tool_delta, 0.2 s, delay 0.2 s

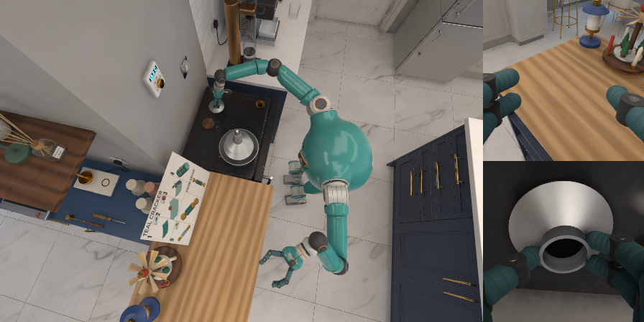R -199 1210 819, -24 97 -8, 5 -7 -100, 37, tips 0 -27 145, 12 26 146, -12 27 146. L 85 976 -140, -80 32 -51, -54 1 84, 74, tips 0 46 146, 12 -45 146, -12 -45 147. Base. Camera 2135, -3 95 33, 100 3 0

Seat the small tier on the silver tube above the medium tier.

R498541440499500496485t500509498i500494498m500494498 L500500500500500500501t500500500i500499500m500500500
